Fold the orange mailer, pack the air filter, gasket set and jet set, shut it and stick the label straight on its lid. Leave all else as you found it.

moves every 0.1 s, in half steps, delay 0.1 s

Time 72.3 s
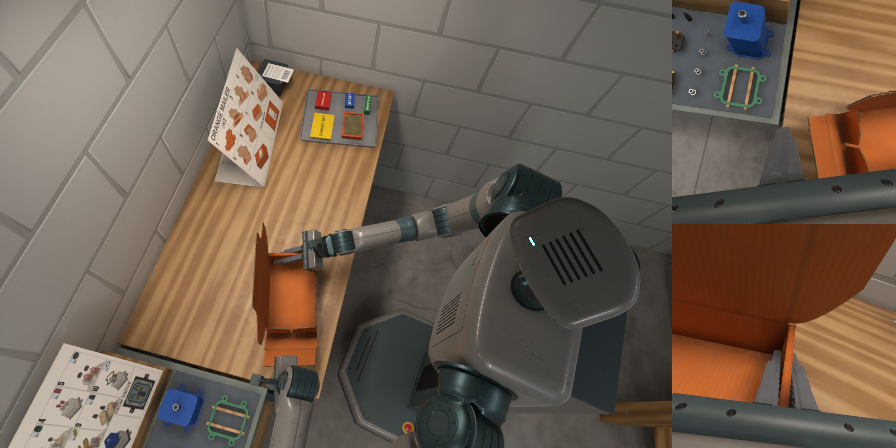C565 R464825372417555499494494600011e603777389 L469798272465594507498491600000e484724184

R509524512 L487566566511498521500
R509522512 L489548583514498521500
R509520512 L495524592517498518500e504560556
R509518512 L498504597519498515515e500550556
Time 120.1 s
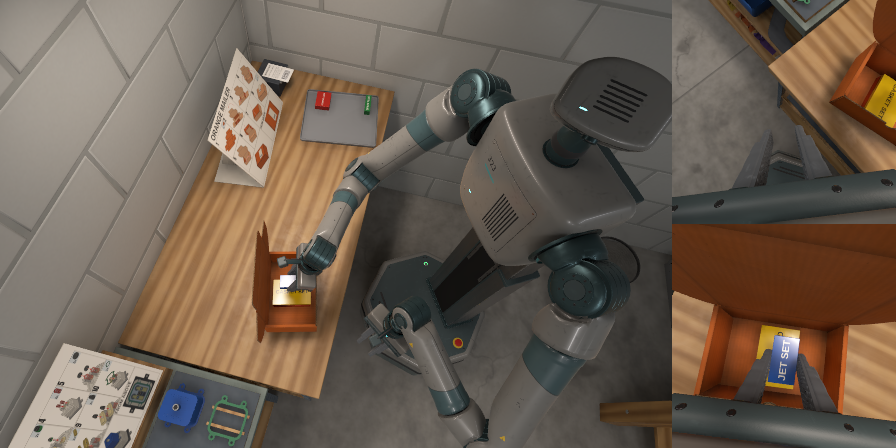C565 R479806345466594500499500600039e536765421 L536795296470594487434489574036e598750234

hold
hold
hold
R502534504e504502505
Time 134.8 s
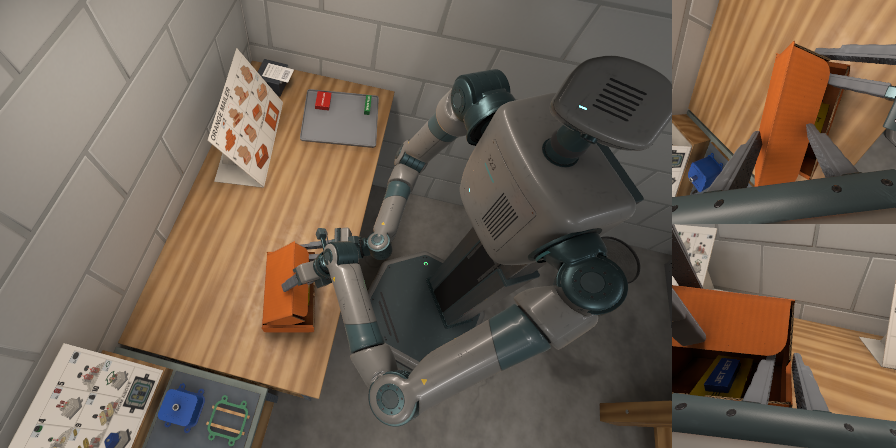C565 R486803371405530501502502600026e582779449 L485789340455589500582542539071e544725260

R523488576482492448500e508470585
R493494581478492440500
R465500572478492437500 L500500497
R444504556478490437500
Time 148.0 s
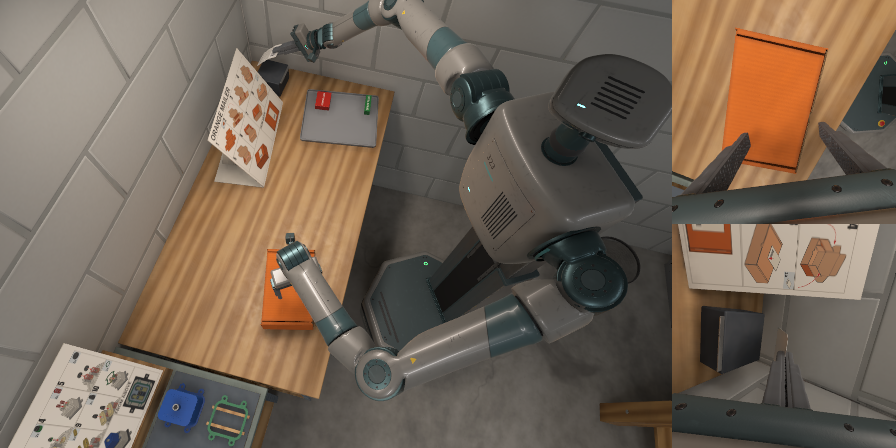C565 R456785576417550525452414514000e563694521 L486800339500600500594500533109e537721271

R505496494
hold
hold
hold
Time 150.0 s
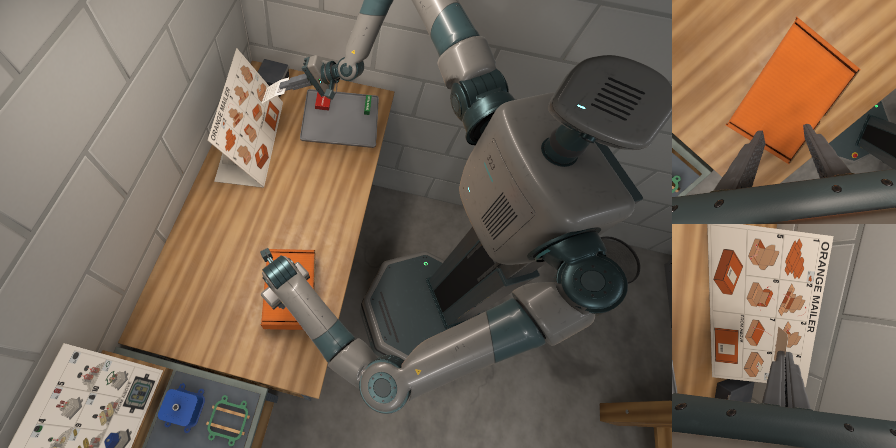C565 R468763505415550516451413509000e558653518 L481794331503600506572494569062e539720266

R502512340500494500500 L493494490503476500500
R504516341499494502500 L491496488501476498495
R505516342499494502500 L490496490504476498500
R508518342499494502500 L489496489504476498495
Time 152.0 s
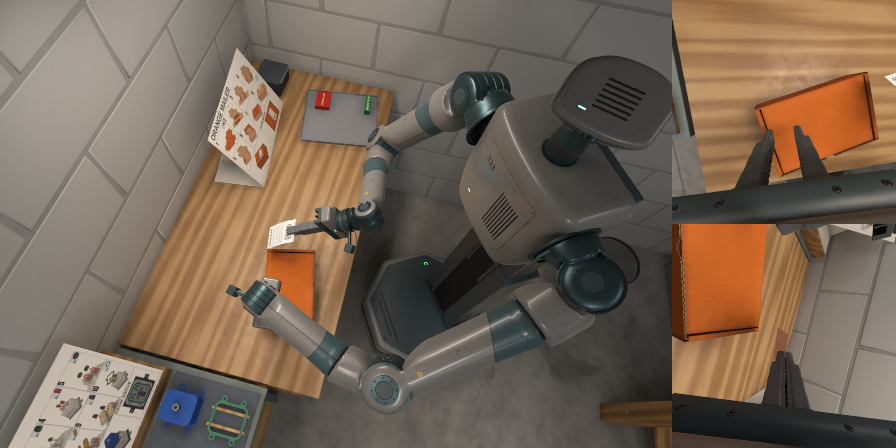C565 R479781376414550504450414502000e557770455 L468796323501599516516484597032e540722267

R517520369e493524381 L483510492504480498500
R516518381500496500500 L483510492502480497500
R513514411 L488506493501484498500
R508506448
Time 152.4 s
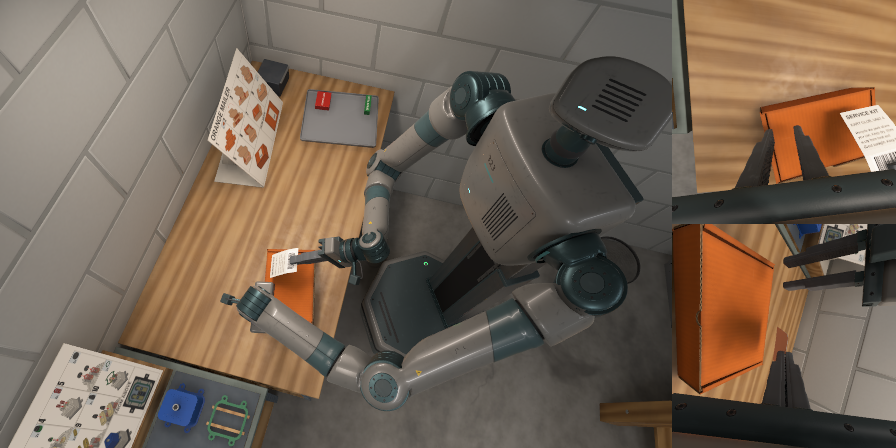C565 R481785354414550503450413501000e556775435 L465798322501598518504482598032e539723269

R505502481
hold
hold
hold
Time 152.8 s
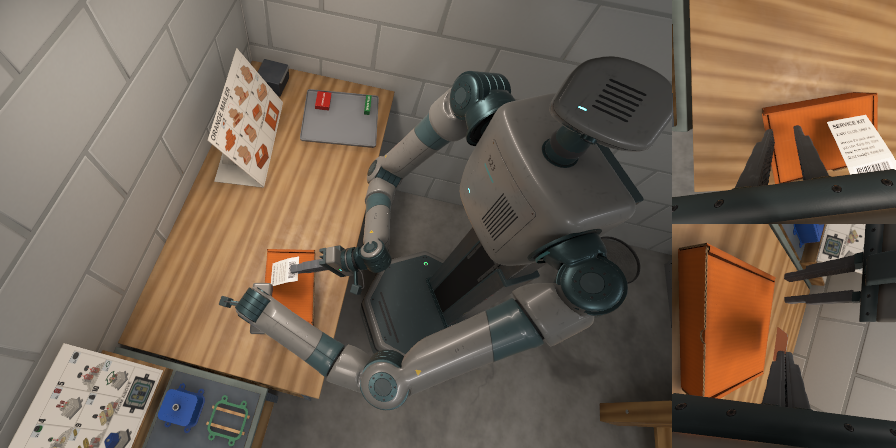C565 R482786350414550502450414501000e556775429 L465799322500598518502482598032e539723269

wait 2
R500498503
R501500506
hold
R500500503
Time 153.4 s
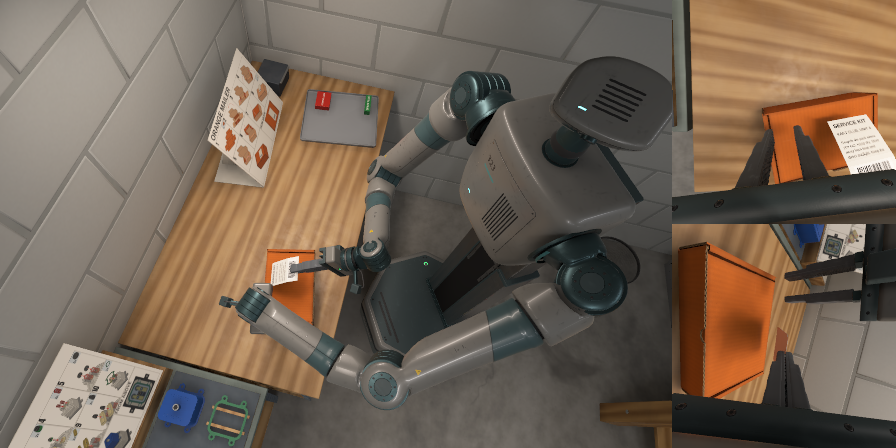C565 R481786351414550502450414501000e556775430 L465799322500598518502482598032e539723269

hold
hold
hold
R503522500 L502508537490500500500
R504546498499498502500 L505518569482500501500
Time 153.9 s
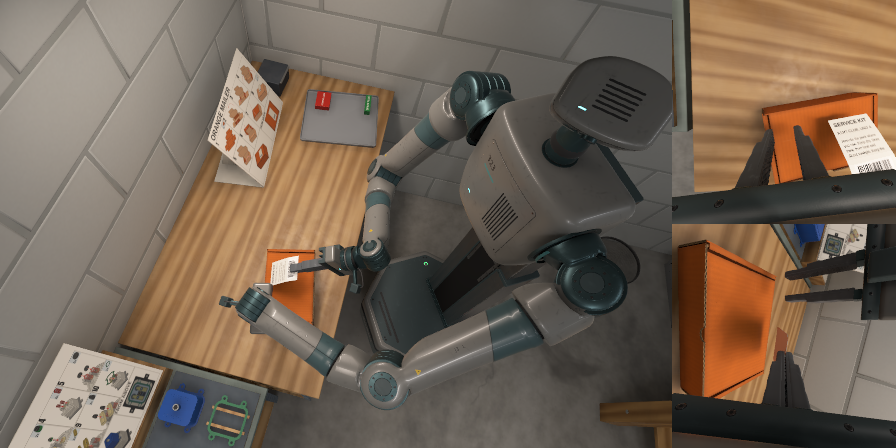C565 R481786351414550502450414501000e556775430 L465799322500598518502482598032e539723269

R508562499 L507522589479500501500
R510562503 L506520580483500502500
R519556502 L509518567489500501500
R521550499 L508518559492500501500
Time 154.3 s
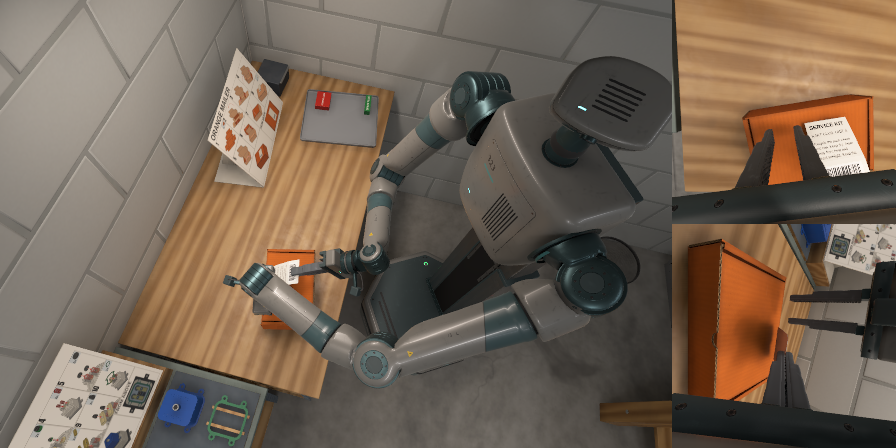C565 R482795351413550501450413501000e559776431 L465802333500600508502492600032e536724281

R522544497 L509518557493500500500
R521540499e512504501 L507518556493498500500
R518538499e509504502 L508516559493500500500
R514534501e506502499 L507516556494500501500
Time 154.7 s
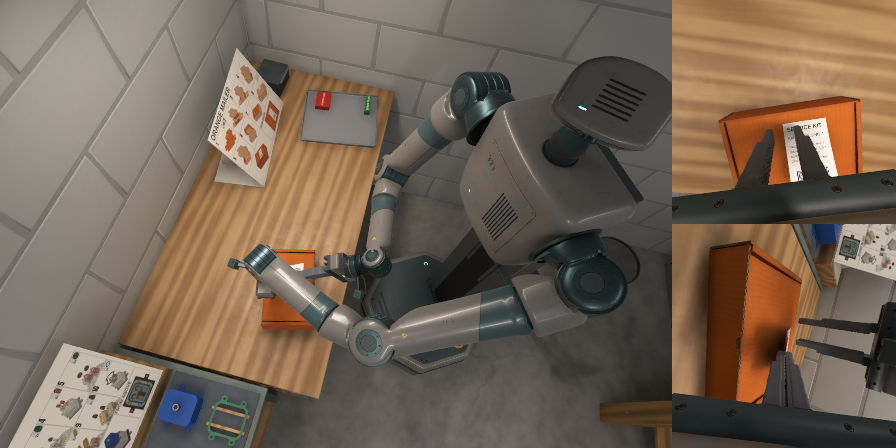C565 R485803350413550501450413501000e563777432 L466805343500600503501497600032e534724291

R510524500 L507510540494500501500
hold
hold
hold
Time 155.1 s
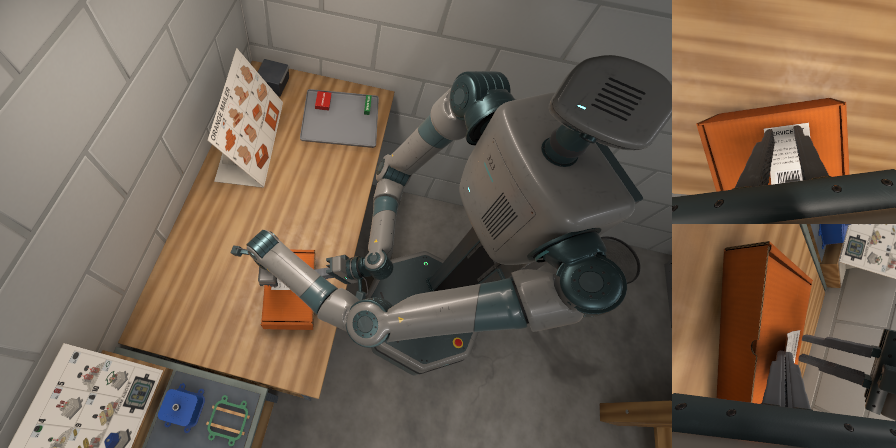C565 R487807351413550501450413501000e564778432 L466808350500600500501500600032e533725299

hold
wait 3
R502498497
hold
R502496497
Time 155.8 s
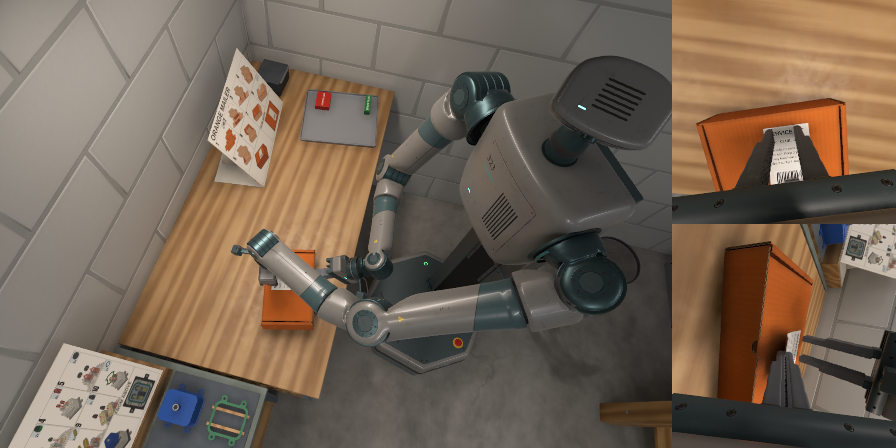C565 R487808351413550501450413501000e564778433 L466808350500600500501500600032e533725300

hold
hold
L503506500
L504514498
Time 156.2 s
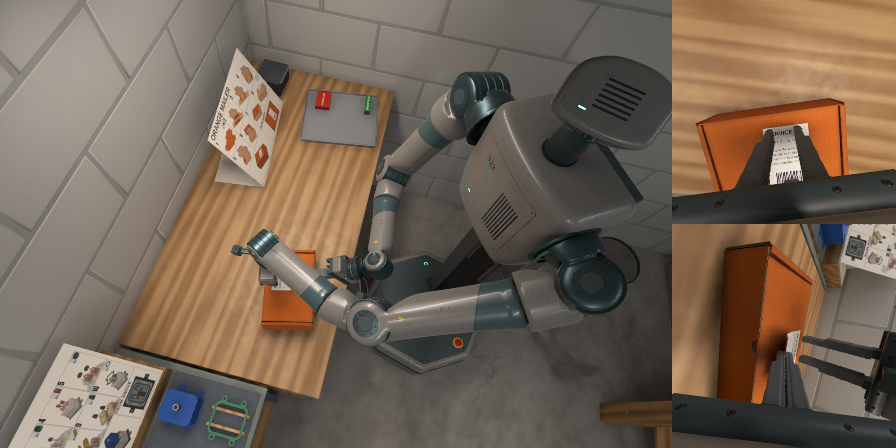C565 R487807350413550501450413501000e564778432 L466808350500600500501500600032e533725300

L506522499
R504498498500500500512 L507522498
R504492498 L506516499502500501500
R508486499
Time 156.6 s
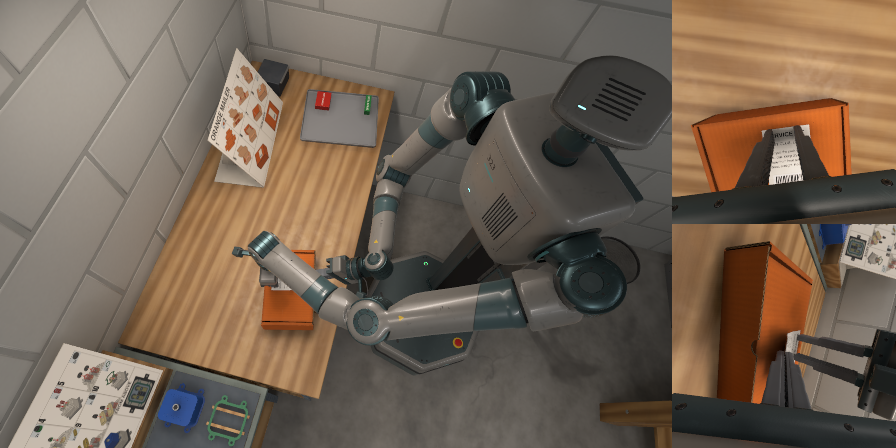C565 R487807350413550501450413501012e564778432 L467811350500600500501500600032e534726301

R528474499
R550470498
R572480498499500494500
R581502500500500490500
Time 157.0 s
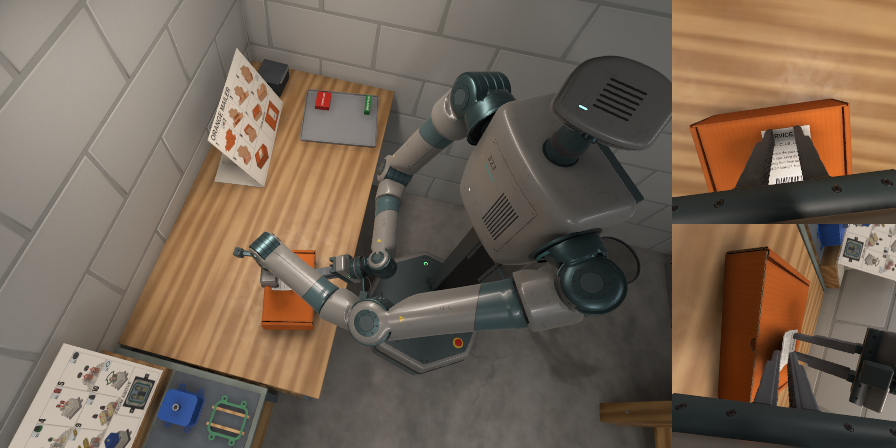C565 R490804350413550501450413501012e566778432 L467811350499600500501500600032e534726300

R571536499500500487500
R554566499500500487500e530508500
R521576499500502490500e513504500
R497570500 L506504499
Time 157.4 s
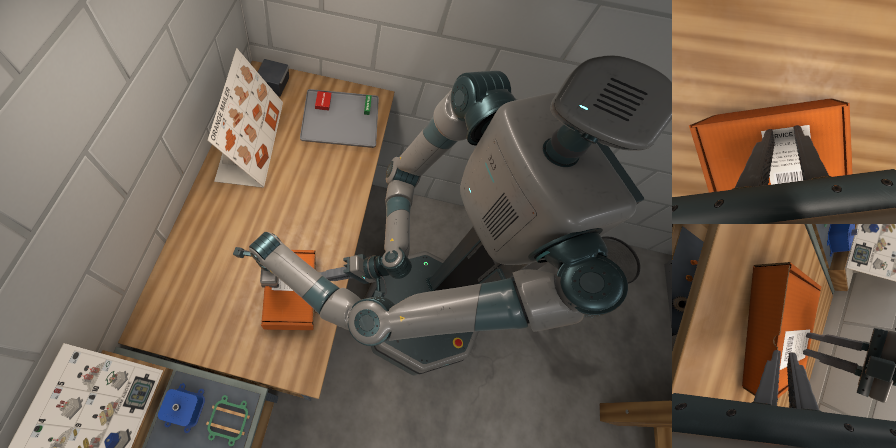C565 R502808350417555501445417501012e573780432 L467811350499600500501500600032e534727300

R487546500 L524504498e501502483
R490524500 L544506499e510512465
L562506498
L574506496
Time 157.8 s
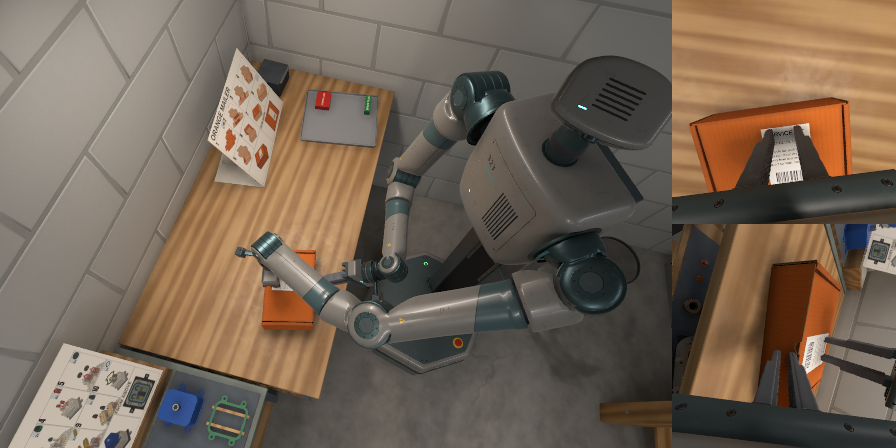C565 R501817350418557501443418501012e573780432 L469811350499600500501500600032e534727298

L574506496
L575506497
L575506497
L572506498
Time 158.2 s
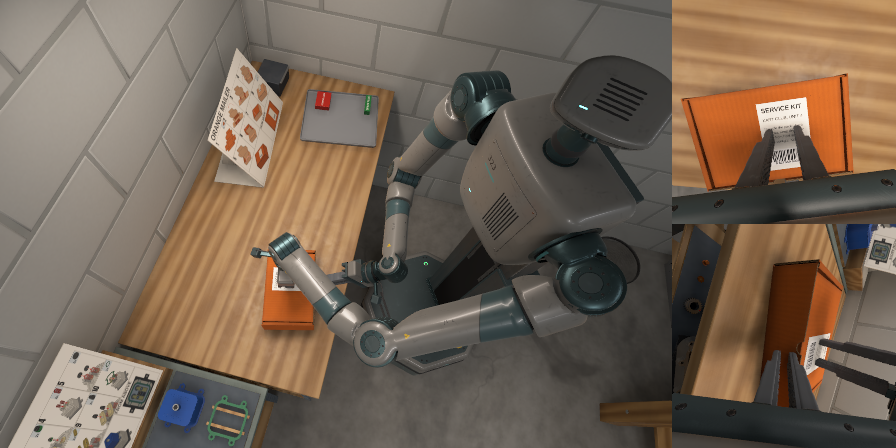C565 R501818350418557501443418501012e573780432 L479812350498600500502500600032e538731289

L554506499
hold
hold
L510504500
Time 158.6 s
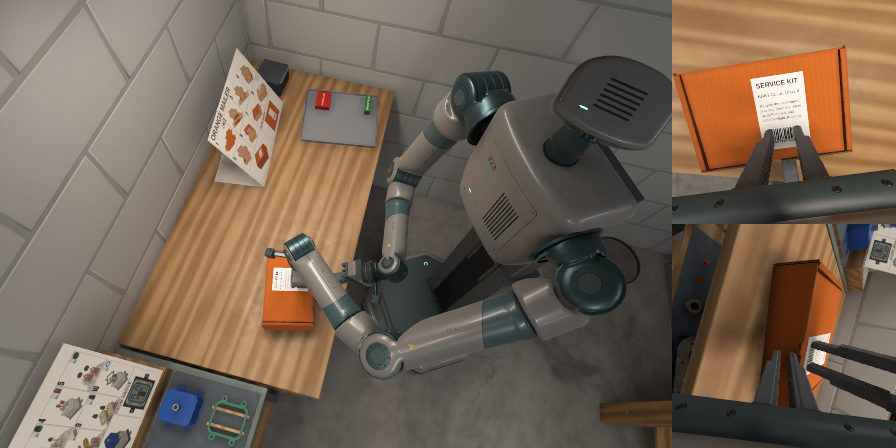C565 R501818350418557501443418501012e573780432 L488812350498600500502500600032e541734283

hold
hold
R516492499500500500506 L502476497
R532484502500500500515 L499448492502500497506e486472482
